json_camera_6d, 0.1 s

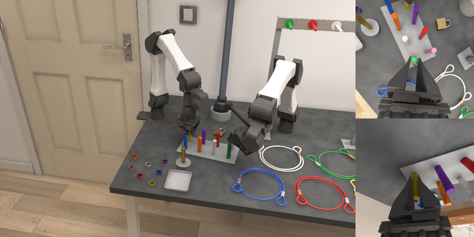R 56 63 1354, -8 92 37, 89 23 -39, 16. L 203 75 1209, -31 50 81, 81 -31 50, 19. Camera 797, 0 -86 -52
{"right": {"position": [0.056, 0.063, 1.354], "rotation": [0.444, -0.304, 0.843, 0.893, 0.232, -0.386], "gripper": 0.016}, "left": {"position": [0.203, 0.075, 1.209], "rotation": [-0.497, -0.812, 0.306, 0.809, -0.305, 0.503], "gripper": 0.019}}

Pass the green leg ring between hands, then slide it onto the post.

{"right": {"position": [0.056, 0.063, 1.354], "rotation": [0.443, -0.304, 0.843, 0.893, 0.233, -0.385], "gripper": 0.006}, "left": {"position": [0.202, 0.079, 1.211], "rotation": [-0.495, -0.812, 0.309, 0.809, -0.300, 0.506], "gripper": 0.015}}
